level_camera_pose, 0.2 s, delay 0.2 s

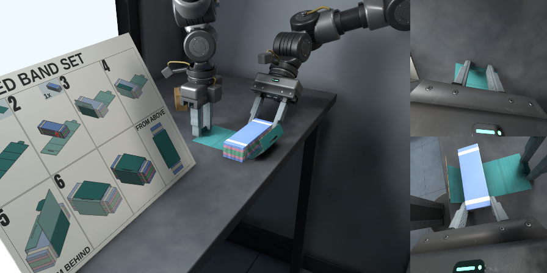R 137 439 923, -36 75 -55, -83 0 56, 49. L -9 452 937, 0 100 0, 54 0 84, 37. Base. Camera 467, 0 45 89, 100 0 0
R534610481464575445417500556049 L498613484500600500554500584037 B500500500

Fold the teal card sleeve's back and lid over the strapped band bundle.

R534611481464577447417500556036 L498612484497600502554500584025
